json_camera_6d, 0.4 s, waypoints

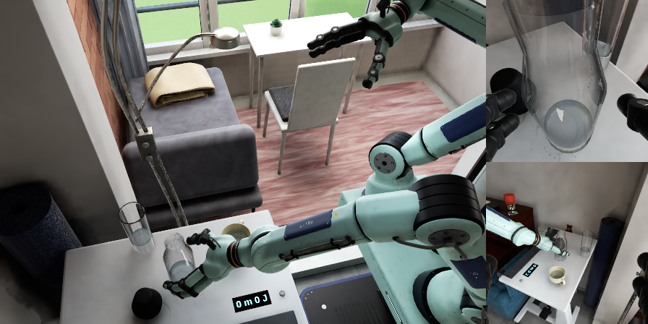R 242 -244 930, -74 66 -9, -59 -59 54, 152, tips 0 -92 177, 15 90 178, -15 90 178. L -154 263 983, -76 27 59, 25 -72 65, 114, tips 0 69 177, 15 -67 178, -15 -68 178. Camera 1000, 0 -67 -74
{"right": {"position": [0.242, -0.244, 0.930], "rotation": [-0.308, -0.458, -0.834, -0.594, -0.593, 0.544], "gripper": 0.152, "thumb": [0.000, -0.092, 0.177], "index": [0.015, 0.090, 0.178], "middle": [-0.015, 0.090, 0.178]}, "left": {"position": [-0.154, 0.263, 0.983], "rotation": [-0.597, -0.640, -0.484, 0.245, -0.720, 0.649], "gripper": 0.114, "thumb": [0.000, 0.069, 0.177], "index": [0.015, -0.067, 0.178], "middle": [-0.015, -0.068, 0.178]}}

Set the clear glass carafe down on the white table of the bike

{"right": {"position": [0.243, -0.244, 0.930], "rotation": [-0.307, -0.458, -0.834, -0.594, -0.593, 0.544], "gripper": 0.152, "thumb": [0.000, -0.092, 0.177], "index": [0.015, 0.090, 0.178], "middle": [-0.015, 0.090, 0.178]}, "left": {"position": [-0.074, 0.217, 0.902], "rotation": [-0.598, -0.639, -0.484, 0.244, -0.720, 0.649], "gripper": 0.115, "thumb": [0.000, 0.069, 0.177], "index": [0.015, -0.068, 0.178], "middle": [-0.015, -0.068, 0.178]}}
